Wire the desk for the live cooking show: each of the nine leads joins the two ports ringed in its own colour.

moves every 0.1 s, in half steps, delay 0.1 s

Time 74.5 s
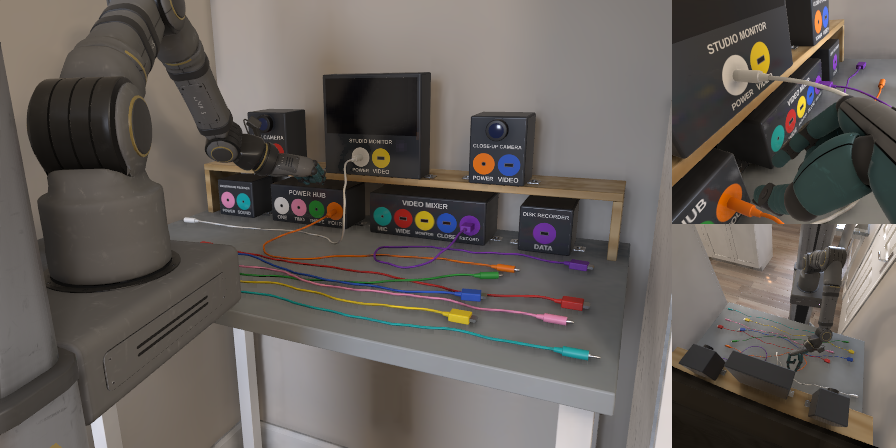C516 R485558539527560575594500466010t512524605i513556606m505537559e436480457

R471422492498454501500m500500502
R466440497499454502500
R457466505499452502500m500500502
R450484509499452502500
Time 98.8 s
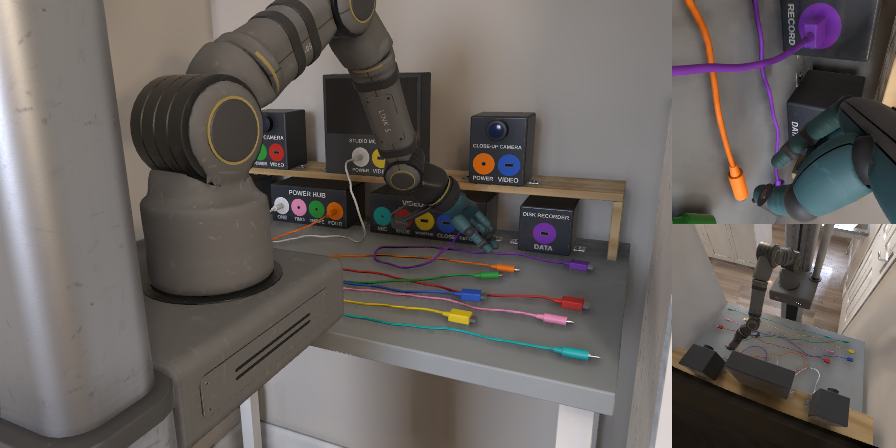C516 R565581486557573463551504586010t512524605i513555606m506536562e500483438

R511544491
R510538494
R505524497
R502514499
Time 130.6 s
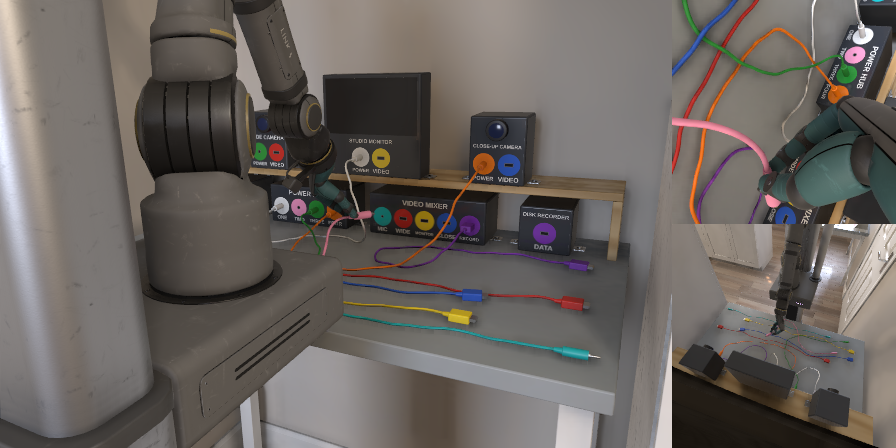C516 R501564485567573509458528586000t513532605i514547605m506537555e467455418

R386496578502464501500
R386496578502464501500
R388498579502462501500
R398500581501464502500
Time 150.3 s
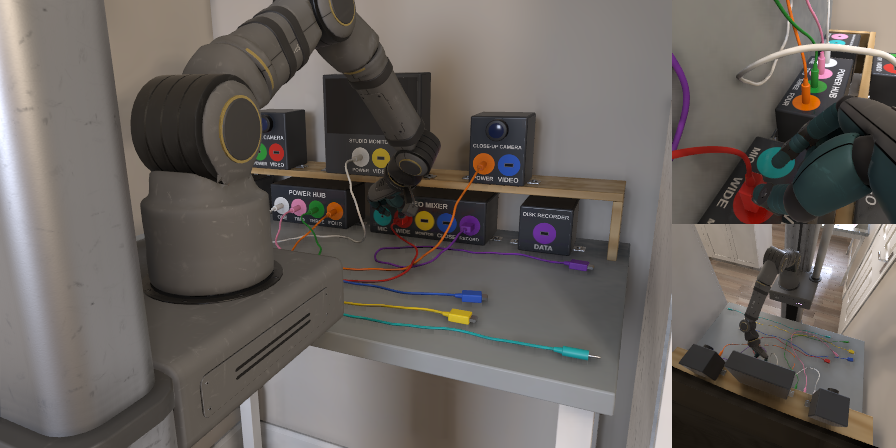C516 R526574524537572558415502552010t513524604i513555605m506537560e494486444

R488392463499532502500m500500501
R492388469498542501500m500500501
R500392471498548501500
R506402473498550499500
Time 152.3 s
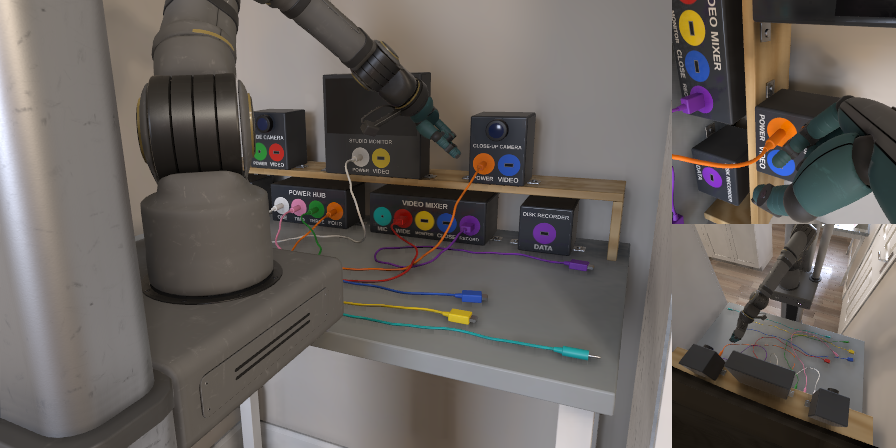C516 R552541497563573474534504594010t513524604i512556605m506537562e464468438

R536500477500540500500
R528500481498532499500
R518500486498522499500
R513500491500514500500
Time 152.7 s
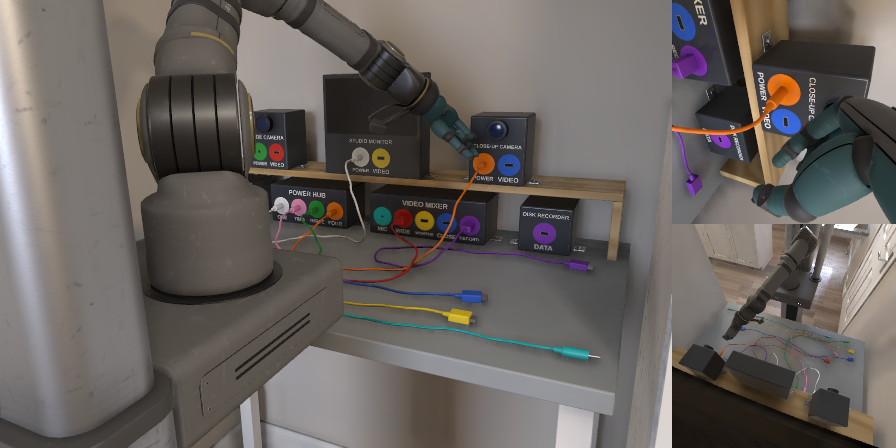C516 R557541493556573461553504585010t513524604i512556605m506537562e464472442

hold
hold
hold
hold
B499496500
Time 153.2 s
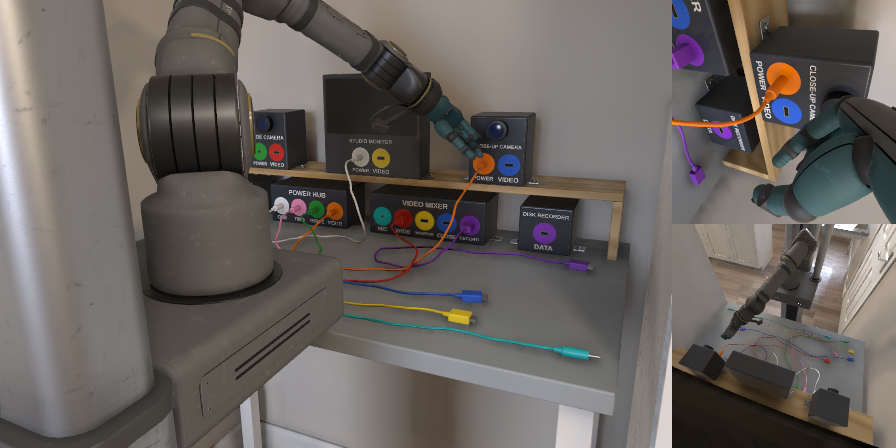C516 R558541493555573460555504583010t513524604i512556605m506537562e464473442

B497485500
B495470500
R508498494500500500500 B493456500
B491447500
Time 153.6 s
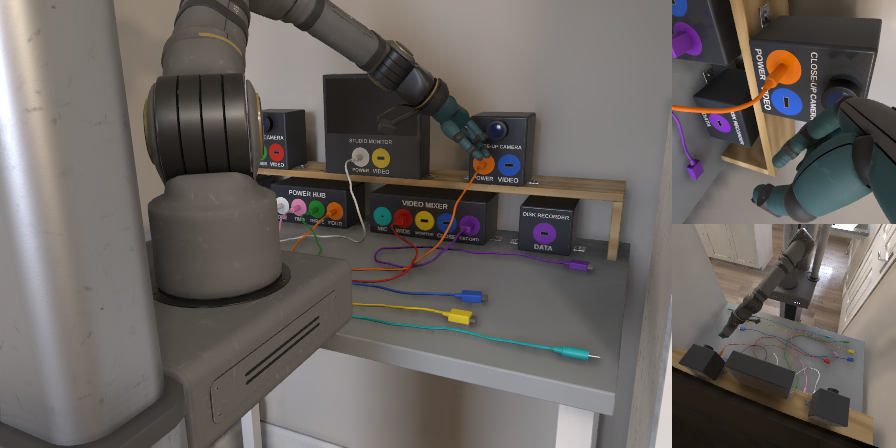C516 R564541488555573460555504583010t513524604i512556605m506537562e474473435

B491445500
B491449500
B493458500
R498500501 B495471500
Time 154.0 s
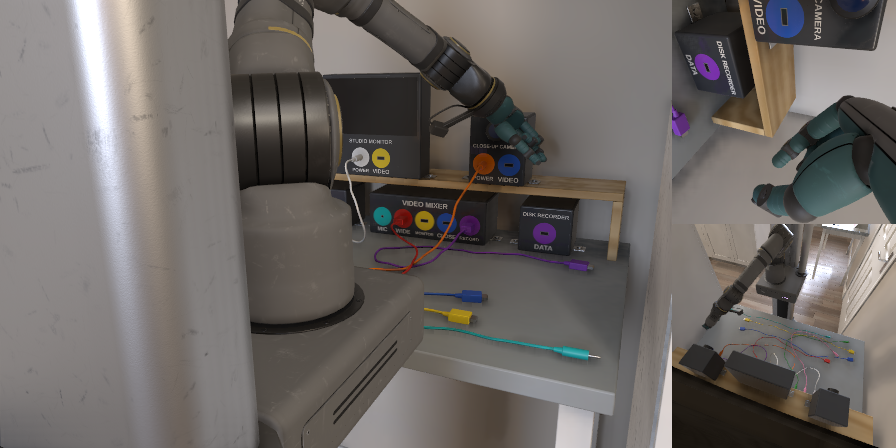C516 R583541473555573460555504583010t513524604i512556605m506537562e491473422

B498487500
hold
hold
hold
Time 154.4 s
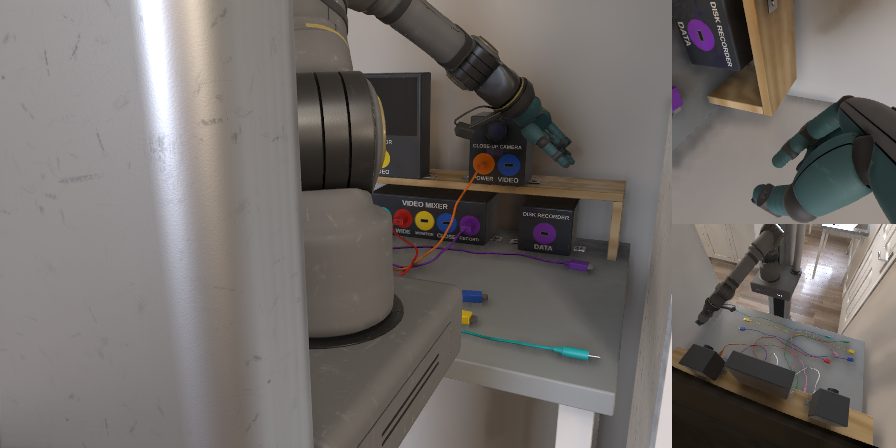C516 R587541470555573460555504583010t513524604i512556605m506537562e493473420

hold
R509536511
R514574525
R521606535
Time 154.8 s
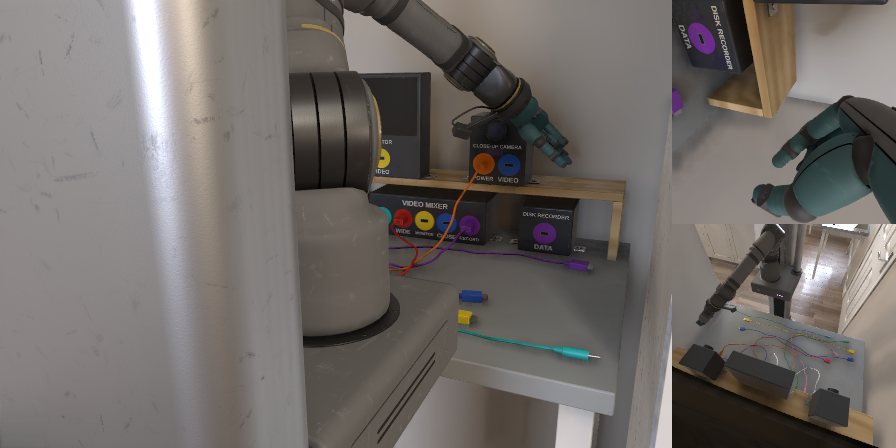C516 R588544471555573460555504583010t513524604i512556605m506537562e494476423

R523614538
R523616536
R523614536
R524606540
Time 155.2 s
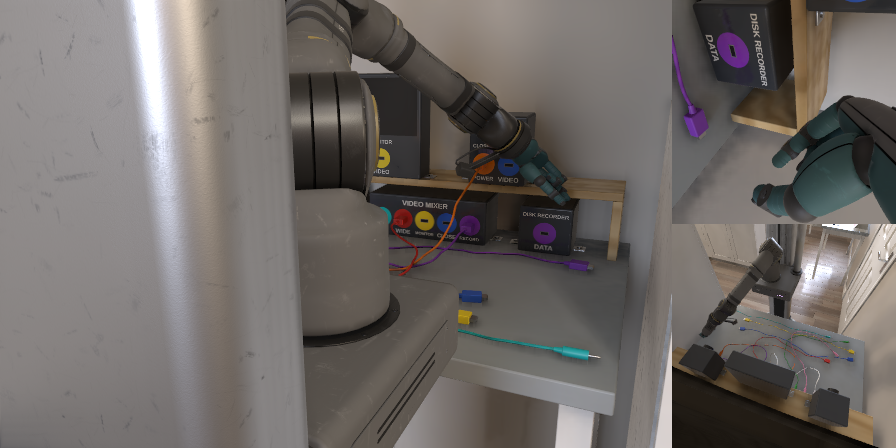C516 R591562477555573459556504583010t513524604i512556605m506537562e499491431

R523596542
R521576537
R517556530
R511532520
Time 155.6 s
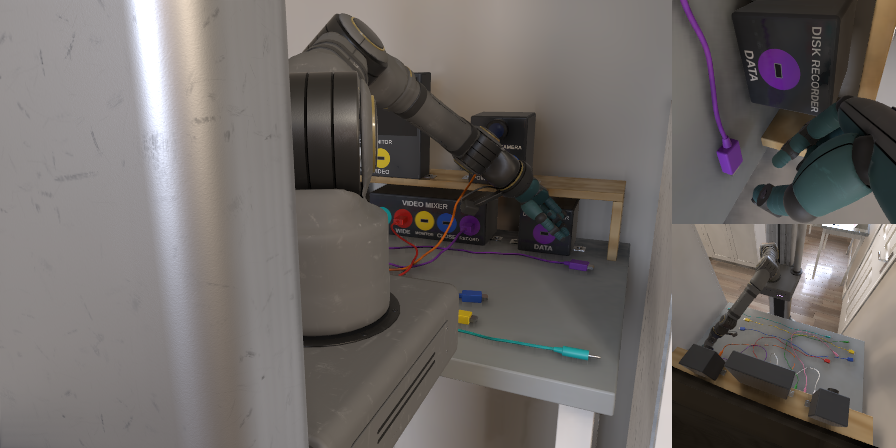C516 R595578484555573459556504583010t513524604i512556605m506537562e505505435

R507516510
hold
hold
hold
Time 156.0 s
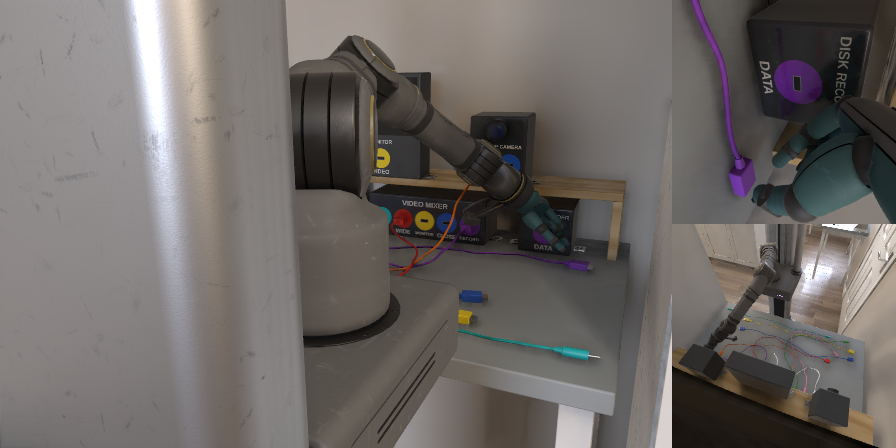C516 R596581486555573460556504583010t513524604i512556605m506537562e506507435

R509518505
R515536506
R517544505
R512538501
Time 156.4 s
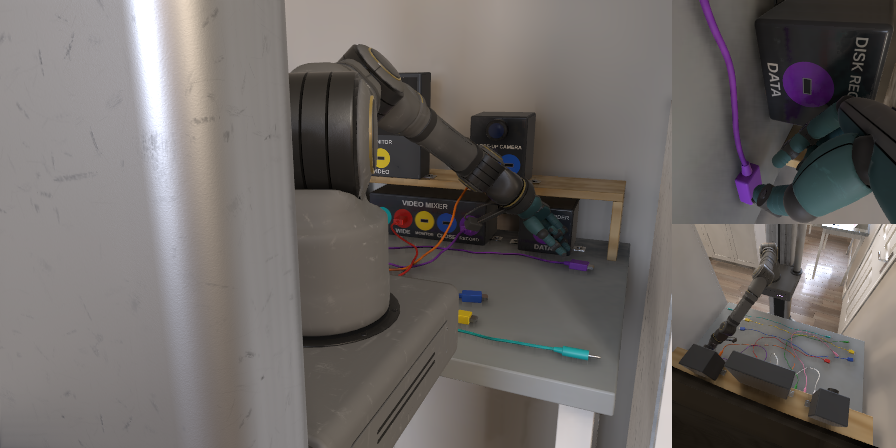C516 R598585487555573460555504583010t513524604i512556605m506537562e509512435

R509524498
R505514497
R502506499
hold
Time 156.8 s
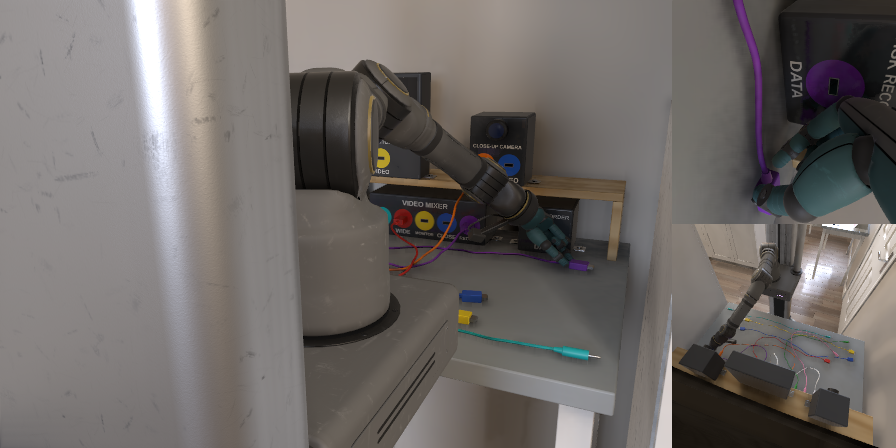C516 R599589487555573460556504583010t513524604i512556605m506537562e510515435

hold
hold
Rt500505500i501494500
hold
Rt500505500i501494500
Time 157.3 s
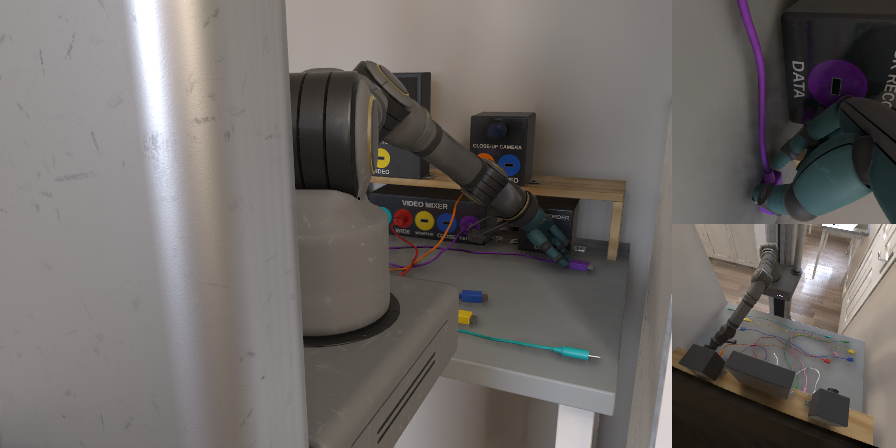C516 R599589487555573460555504583007t513525605i513553606m506537562e510515435

Rt500505500i501494500
Rt500504500i501494500
Rt500505500i501494500
Rt500502500i500496499
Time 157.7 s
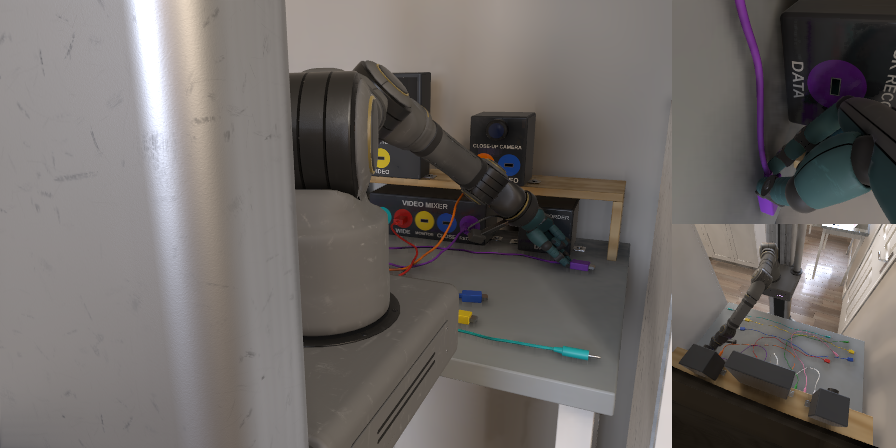C516 R599589487555573460555504583000t513530605i514548607m506537562e510515435

Rt500506498i501493497m500500499
Ri501493497m500500497
Rt500504498i501494498
R500498500m500500497
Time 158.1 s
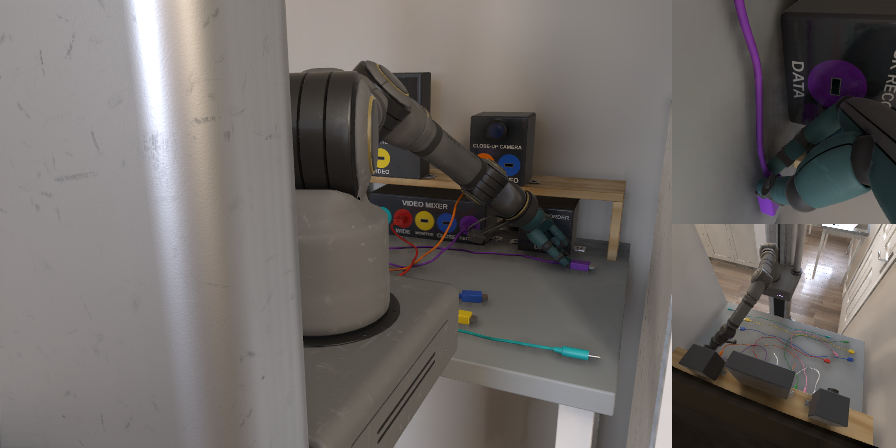C516 R599589487555573460555504583000t513530605i514548606m506537560e510515435

R500494500
R500486500m500500498
R502474501
R502468501
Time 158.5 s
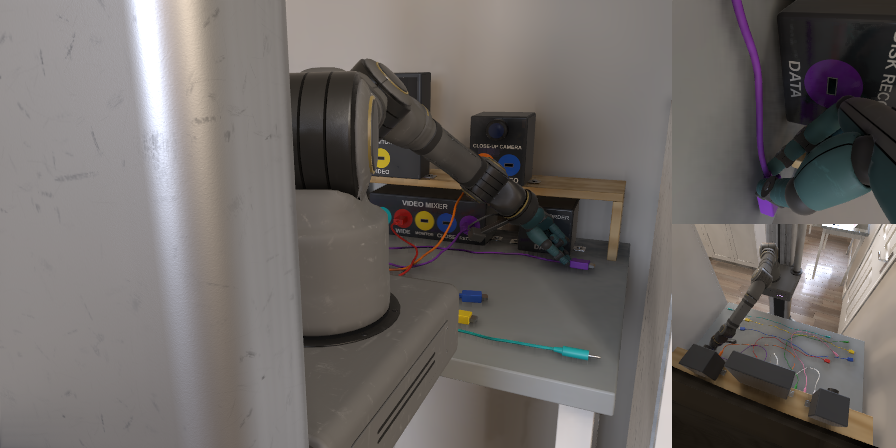C516 R599587487555573460555504583001t513529605i514547606m506537557e510513435

R501470498
R501478498
R500484500
hold
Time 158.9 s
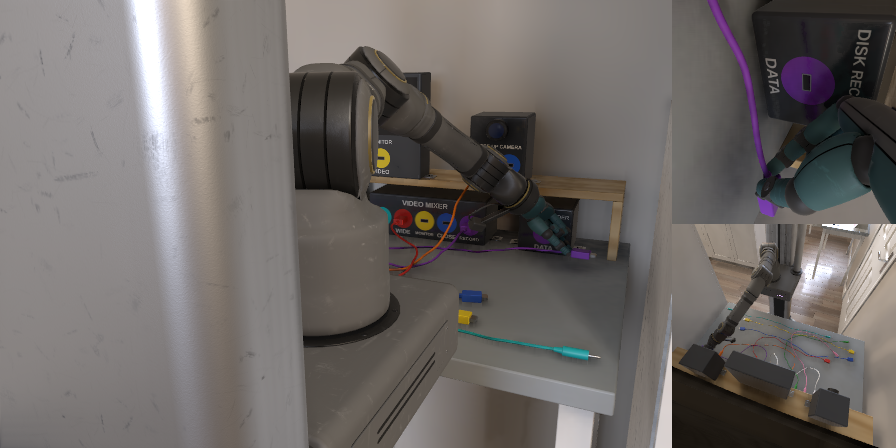C516 R599583487555573460555504583001t513529605i514547606m506537557e509511435

hold
hold
hold
R491482487500486500500
R482468474500470500500
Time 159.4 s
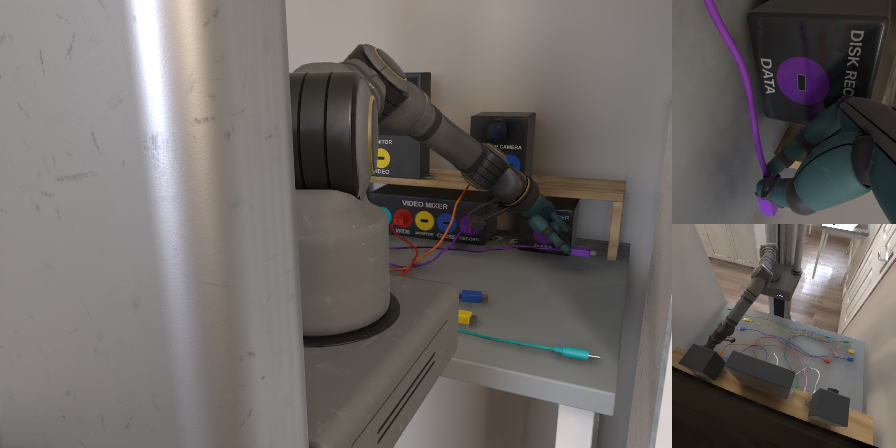C516 R599583487556573460555504583001t513529605i514547606m506537557e509509435

R472456465502458501500
R469456464501454502500
R470462467501452502500
R473468472499452502500
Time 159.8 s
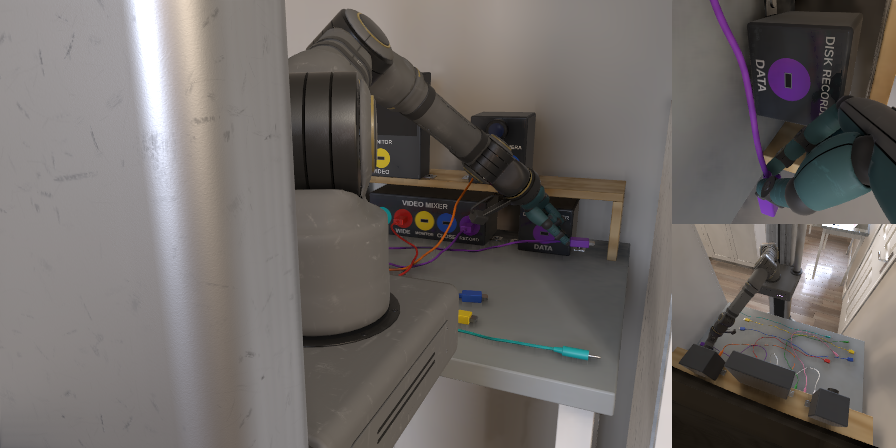C516 R595577483562573472538503593000t513529605i514547606m506537557e504498433

R477474479499452502500t501506499i501494498
R480480484499452502500
R484488491501452502500
R487494494502452501500t500507498i501493498m500500499
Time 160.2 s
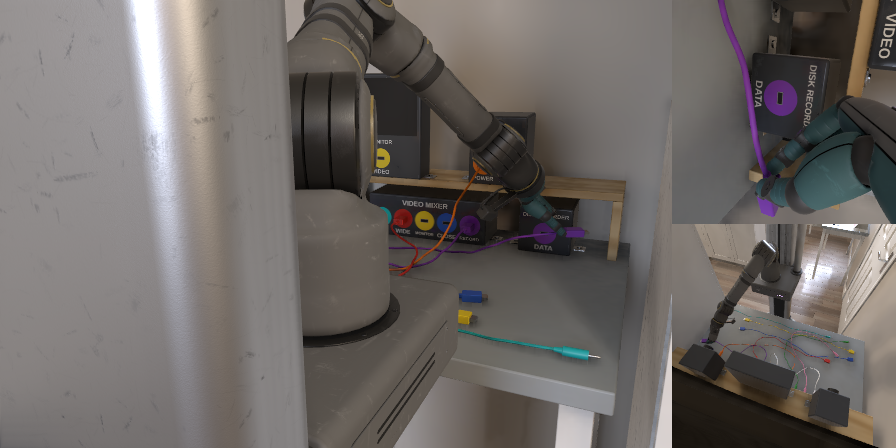C516 R591572480567574493507503600000t513529605i514547606m506537557e507484427

R490498497502452501500t500506498i501494498
R490500499500452500500t500505498i500495498
R490500499499452502500
R489500501499452502500m500500501e532504490
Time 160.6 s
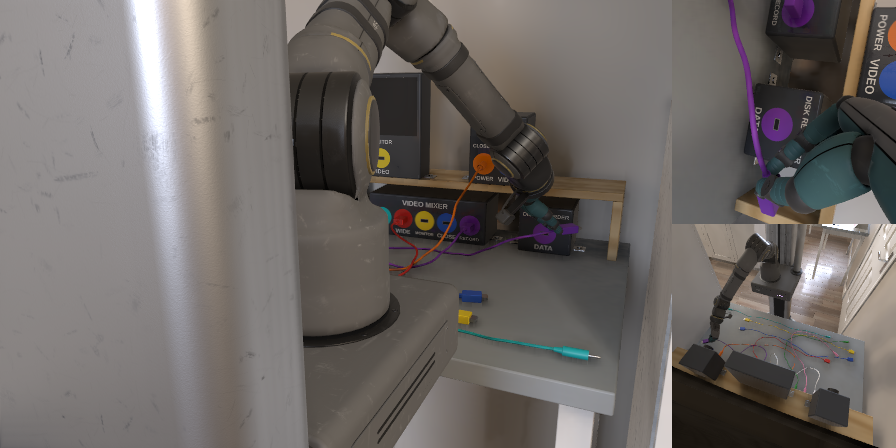C516 R589571480567573510483503598000t513529605i514547606m506537556e511482424

R491498502501452502500
R491500502501452502500
R494502500502452501500
R493504502502452501500
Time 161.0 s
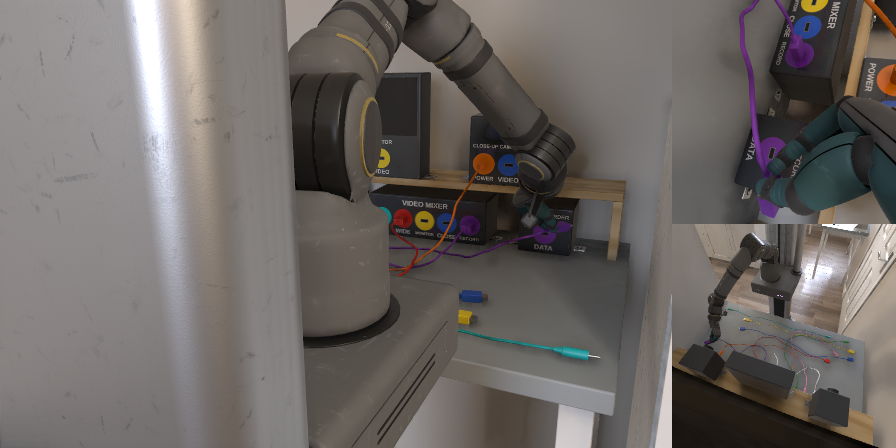C516 R587571481561574528456502590001t513529605i513547606m506537557e517483423

R494508507500452500500
R495516509499452502500
R498522514499452502500
R501528519502452501500
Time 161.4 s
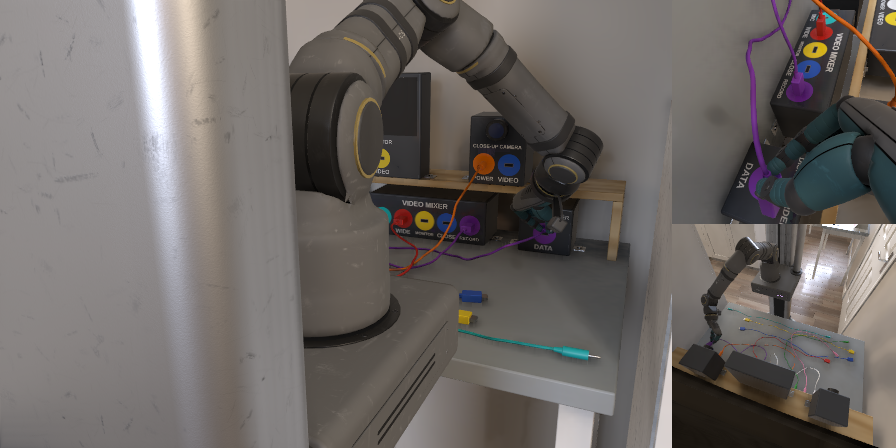C516 R586573483550574546431502572001t513529605i513547606m506537557e525490423

R505530526502456501500
R510532532502462501500
R512526532500474500500
R512520530
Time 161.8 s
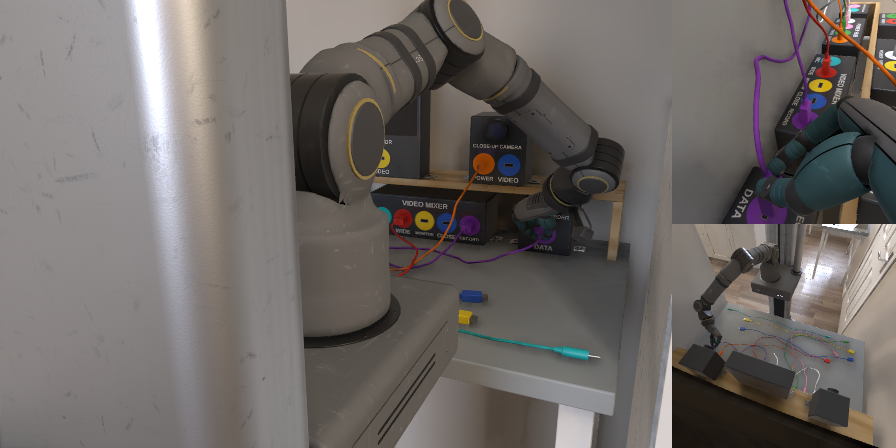C516 R586577487538574556416501555001t513529605i513547606m506537557e531498423

R511512522500496500500t500506498i501494498
R508506515t500505499
hold
hold
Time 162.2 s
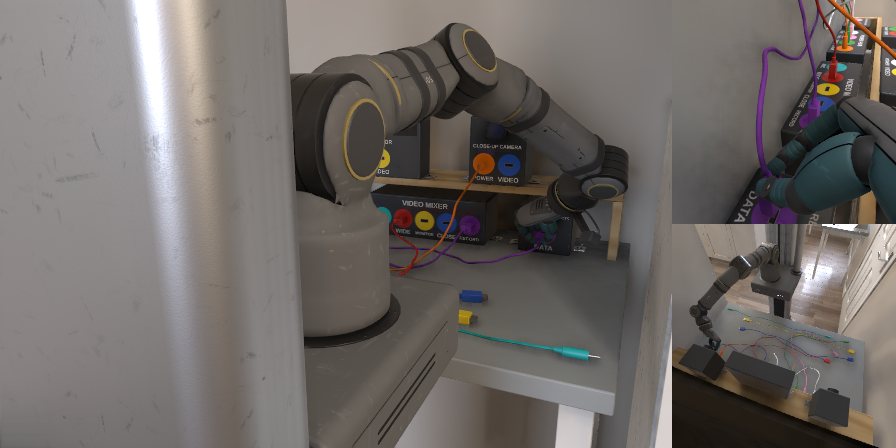C516 R588580491534574558413501550001t513529605i513547606m506537557e534506422

R500500500
hold
hold
R502498507495498496500
R503498513489498495500
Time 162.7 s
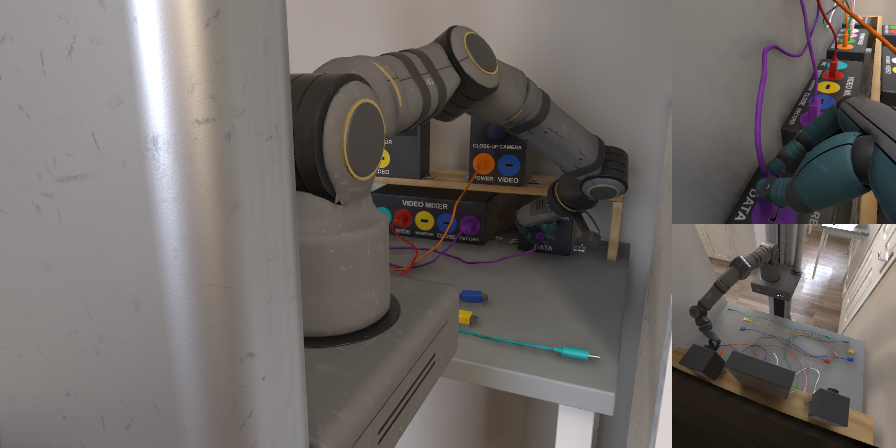C516 R588580492535574558413501550001t513529605i513547606m506537557e534506422

R504498516489498495500
R506500514
R509500513496500499500
R509500511
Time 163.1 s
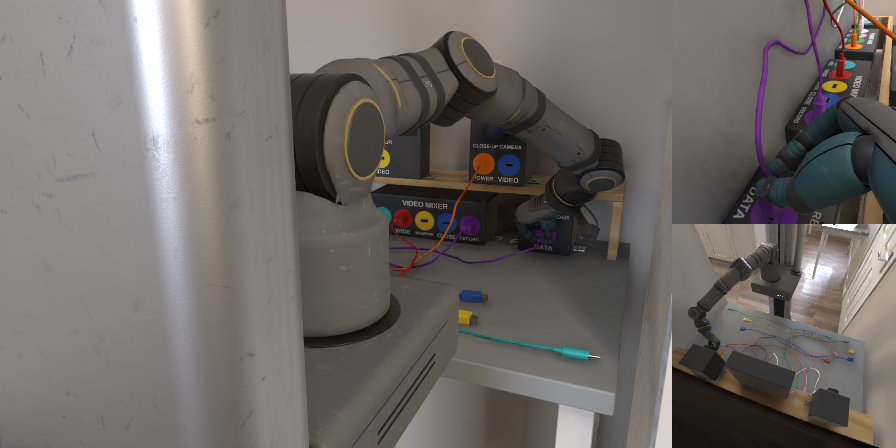C516 R588580494536576555413506549001t513529605i513547606m506537557e534508423

R508500508
Rt500506498
Rt499507498i501494498
Rt499508498i501493498m500500499
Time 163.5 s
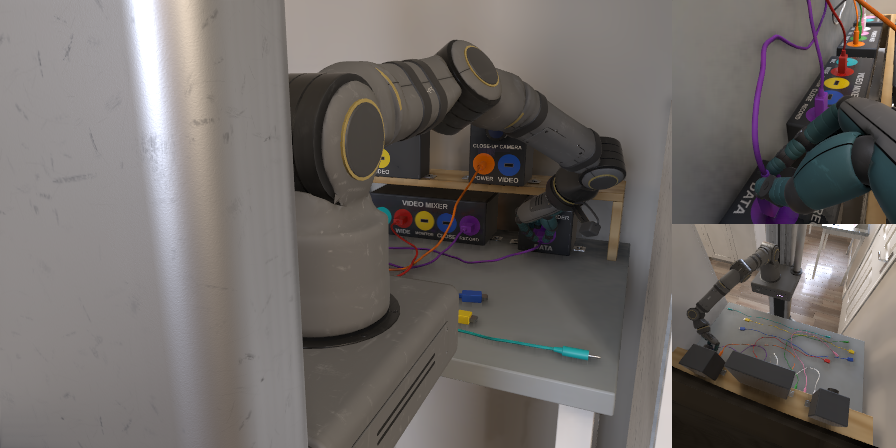C516 R589580495536576554413506549001t514529605i514547606m506537557e535510422

Ri501492497m500500498
Rt499509497i501491497
R506498508m500500498
R509498513m500500498
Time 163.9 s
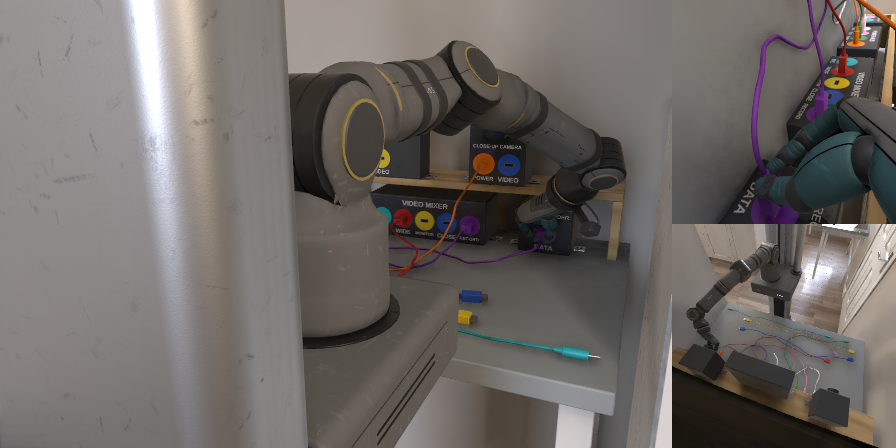C516 R589580495536576554413506549000t514529605i514547606m506537555e535510422

R514498518t499509497
R517498521
R517498521m500501499
hold
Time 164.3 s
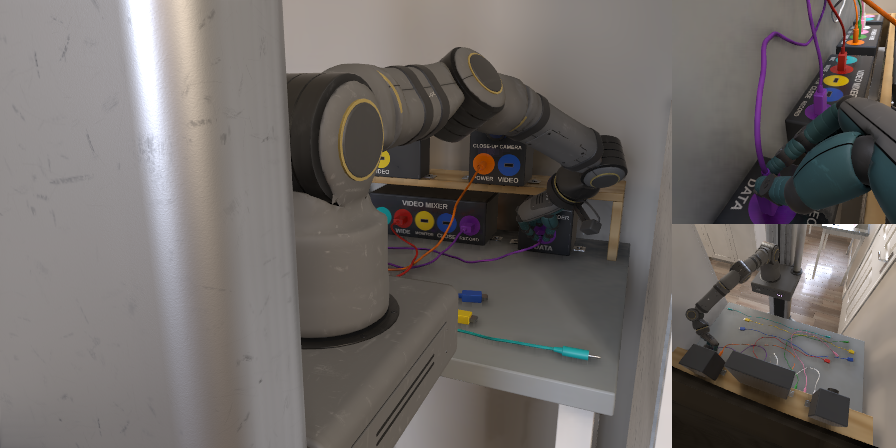C516 R590580496535577554413506548000t515529605i514548606m506537554e537514421

R511500512
R505500505
R500500500
R497500497
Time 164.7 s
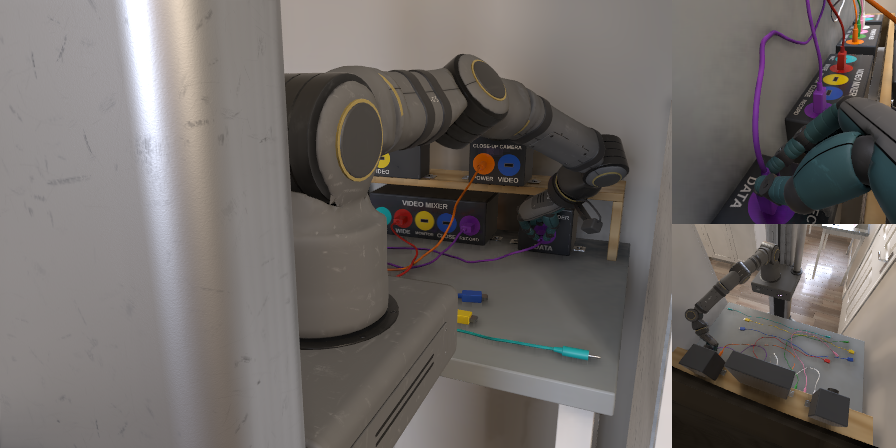C516 R590580496535577554413506548001t515529605i514548606m506538553e537514421

R497498495
hold
Rt500508498i501491497
Rt500507498i501492497
